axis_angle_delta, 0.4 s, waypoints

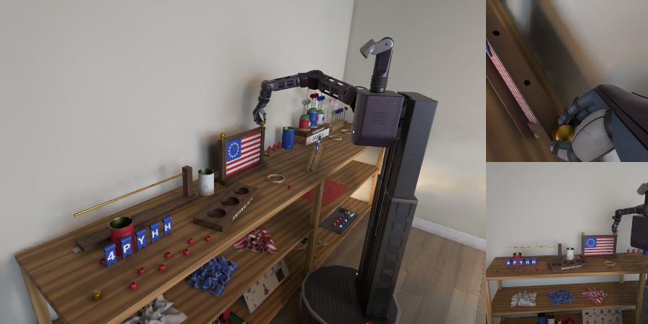R 564 -319 265, -41 10 -90, 88 -19 -43, 20, tips 14 23 104, 19 55 105, 3 57 106, -10 50 102, -23 52 92. Base. Camera 392 1396 701, 15 -92 -37, -99 -17 3

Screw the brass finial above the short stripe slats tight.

position: 0.0 -0.5 0.1; rotation: 0.00 0.00 -1.00 51.6; gripper: 0.5; thumb: -0.1 1.5 -0.4; index: -0.1 -0.8 -0.2; middle: 0.1 -1.0 -0.3; ring: 0.0 0.0 0.0; little: 0.0 0.0 0.0
base: 0.0 0.0 0.0
